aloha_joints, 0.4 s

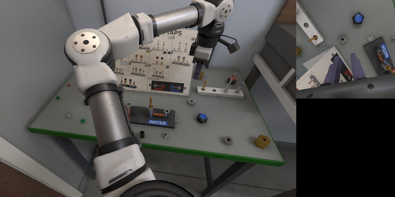R joints -38 113 82 93 66 96 48, 734 -108 177, -1 0 -100, -96 28 1, 23. Torso joints 573. Base. Head 8 46. Camera 250 12 516, 69 10 -72, 15 -99 0
[-0.669, 1.975, 1.432, 1.632, 1.150, 1.679, 0.844, 0.21, 0.573, 0.000, 0.000, 0.000, 0.148, 0.801]

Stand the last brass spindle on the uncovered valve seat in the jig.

[-0.403, 1.910, 1.562, 1.311, 1.247, 1.667, 0.947, 0.21, 0.573, 0.000, 0.000, 0.000, 0.148, 0.801]
